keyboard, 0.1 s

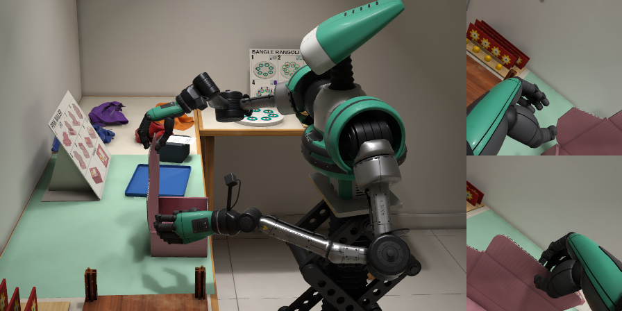R -208 602 1687, -25 97 -5, -95 -26 -16, 14, tips 15 32 124, 21 63 125, 4 59 125, -13 60 122, -28 60 110. L -144 711 1463, -61 26 75, 78 0 63, 36, tips 15 -21 124, 21 -72 126, 4 -72 125, -13 -73 122, -27 -74 110. Base. Camera 1688, 1 35 94, 100 -3 0

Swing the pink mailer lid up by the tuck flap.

R> x6 thumb 0 2 0 index 0 -2 0 middle 0 -2 0 ring 0 -2 0 little 0 -2 0
